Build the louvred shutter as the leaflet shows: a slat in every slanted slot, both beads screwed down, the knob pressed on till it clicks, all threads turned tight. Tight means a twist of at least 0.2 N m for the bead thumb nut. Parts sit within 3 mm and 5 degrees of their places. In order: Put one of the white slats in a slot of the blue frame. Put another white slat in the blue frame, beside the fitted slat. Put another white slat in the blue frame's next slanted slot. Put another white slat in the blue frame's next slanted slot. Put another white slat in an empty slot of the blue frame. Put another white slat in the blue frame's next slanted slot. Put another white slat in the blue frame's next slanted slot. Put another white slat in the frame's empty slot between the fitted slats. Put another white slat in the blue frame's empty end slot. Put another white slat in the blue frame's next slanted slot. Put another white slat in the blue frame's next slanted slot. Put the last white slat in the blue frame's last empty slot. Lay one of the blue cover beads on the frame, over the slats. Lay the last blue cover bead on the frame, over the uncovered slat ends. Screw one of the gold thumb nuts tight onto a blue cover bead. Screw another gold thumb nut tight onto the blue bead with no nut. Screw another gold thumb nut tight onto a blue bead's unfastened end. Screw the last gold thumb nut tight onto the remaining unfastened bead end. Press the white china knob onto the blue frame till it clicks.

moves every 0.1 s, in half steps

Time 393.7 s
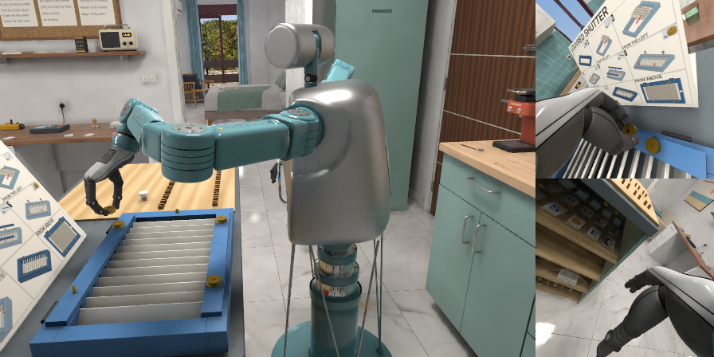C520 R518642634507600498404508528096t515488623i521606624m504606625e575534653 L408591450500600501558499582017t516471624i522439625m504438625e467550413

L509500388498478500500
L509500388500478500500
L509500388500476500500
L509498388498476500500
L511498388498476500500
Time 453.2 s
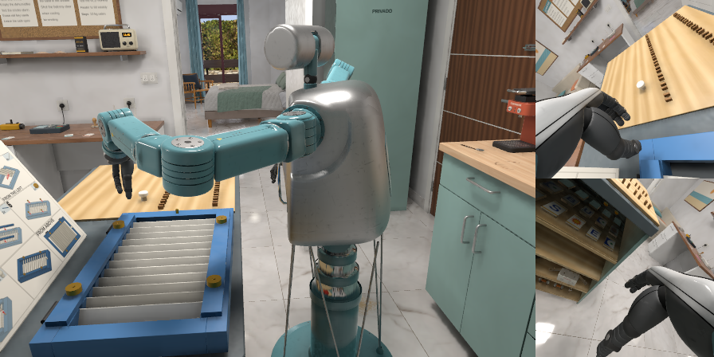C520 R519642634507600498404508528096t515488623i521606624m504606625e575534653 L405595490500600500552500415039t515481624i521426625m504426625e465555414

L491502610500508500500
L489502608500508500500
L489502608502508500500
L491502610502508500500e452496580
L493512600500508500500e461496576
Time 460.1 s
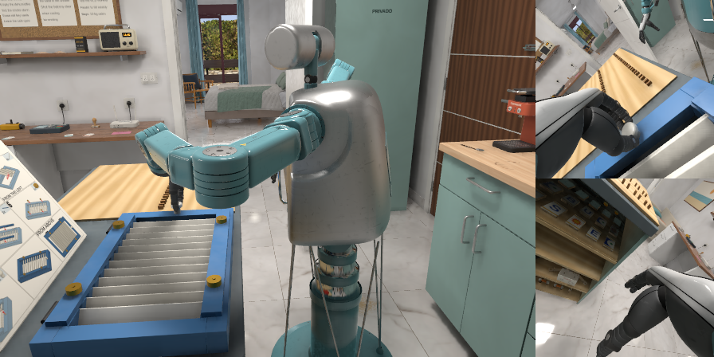C520 R519642634507600498404508528096t515488623i521606624m504606625e575534653 L439603484499600500509501400020t516473624i522437625m504438625e481557403

L502518498t504464485i498524490
Lt504464485m501511495
hold
hold
L502516500
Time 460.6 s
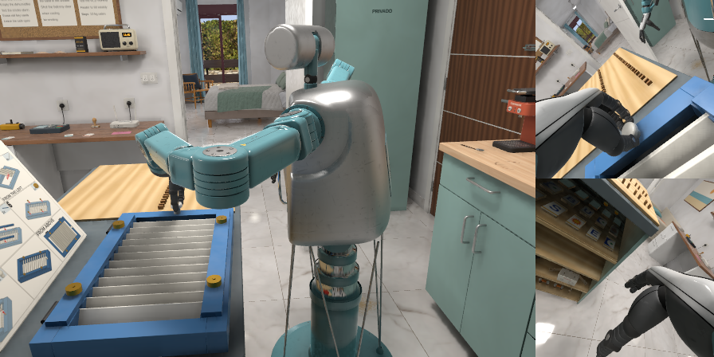C520 R519642634507600498404508528096t515488623i521606624m504606625e575534653 L439603484499600500510501400019t516472624i524438625m504438625e481557402

L502512500
L502506500
L502500500
L502494500
L502492500
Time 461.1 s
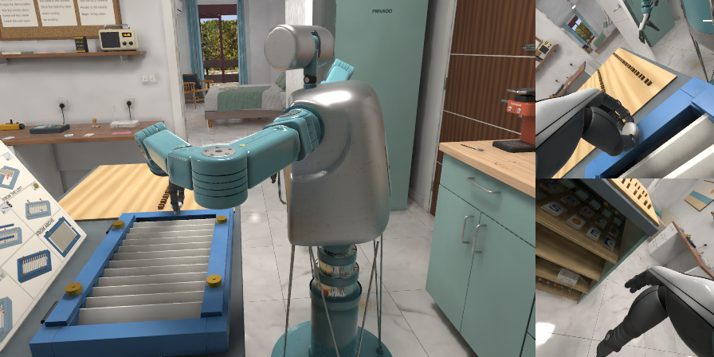C520 R518642634507600498404508528096t515488623i521606624m504606625e575534653 L439603484500600500509500400019t516472624i524438625m504438625e481557403

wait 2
L502496500t502481494i497512496m500506497
L502498500t501500500i500499500m500501500
Lt500501500m500499500
L502494500
L502474500i500500499
L502450500t500501500i500499500m500499500
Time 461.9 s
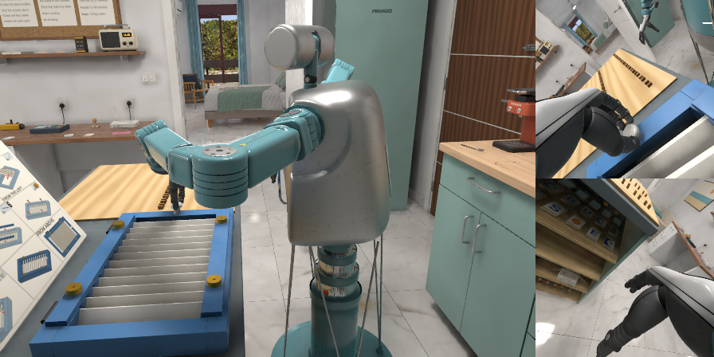C520 R518642634507600498404508528096t515488623i521606624m504606625e575534653 L439600484500600500509500400022t515474624i524437625m504436625e481557403

L508424502t500506500i500492500m500493500
L515406505t500511500i499487501m500487500e491476502
L535404511t500514500i498483500m500483500
L550414516t500516500i498482500m500482500
L550438516t500513500i498486500m500486500
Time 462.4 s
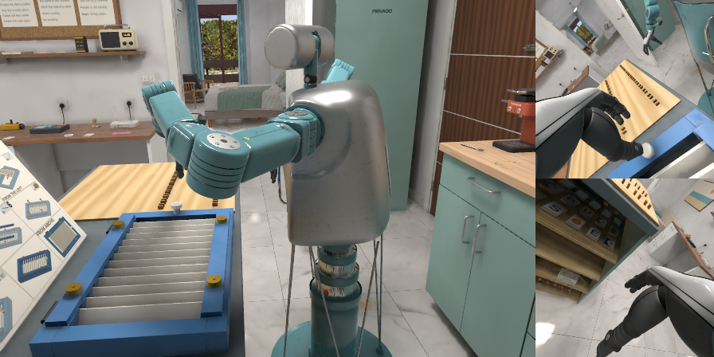C520 R519642634507600498404508528096t515488623i521606624m504606625e575534653 L446578486499600500509500400053t515488625i523419626m504419625e480552403

L537460511
L519480506
L506494503500500498500t500501500
hold
hold
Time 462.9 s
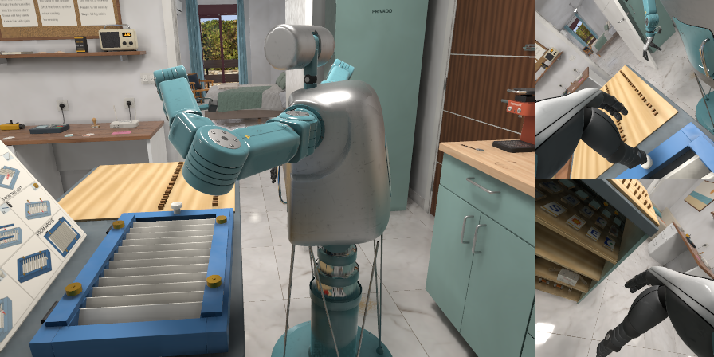C520 R519642634507600498404508528096t515488623i521606624m504606625e575534653 L451572488500600500509500400070t515496625i522411626m504411625e479550404

hold
hold
hold
hold
hold
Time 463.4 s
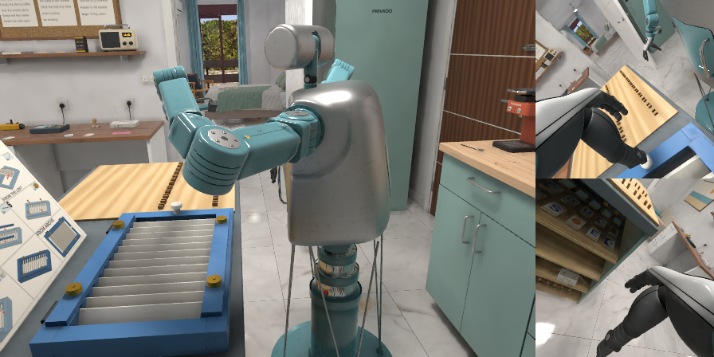C520 R519642634507600498404508528096t515488623i521606624m504606625e575534653 L451572488500600500509500400070t515496625i522411626m504411625e479550404

hold
hold
hold
hold
hold
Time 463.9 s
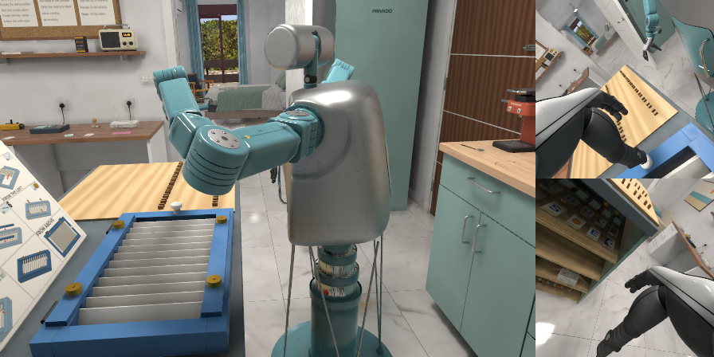C520 R519642634507600498404508528096t515488623i521606624m504606625e575534653 L451572488500600500509500400070t515496625i522411626m504411625e479550404

done
